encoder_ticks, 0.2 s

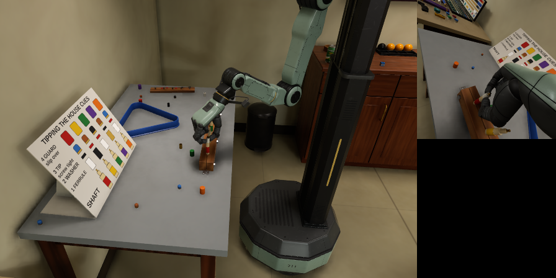R joints -41 4 116 -1 -82 2, 459 346 99, 2 2 -100, 78 62 3, 4, tips 22 37 128, 25 68 131, 8 54 76, -14 52 67. Torso joints 693. Base. Camera 346 1323 767, 9 -83 -55, -99 -11 1
1584,2097,3369,2032,1119,2070,4,22,37,128,25,68,131,8,54,76,-14,52,67,693,0,0,2048

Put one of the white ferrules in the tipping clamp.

1583,2098,3370,2032,1118,2070,13,22,30,129,24,77,131,8,53,80,-14,50,71,693,0,0,2048
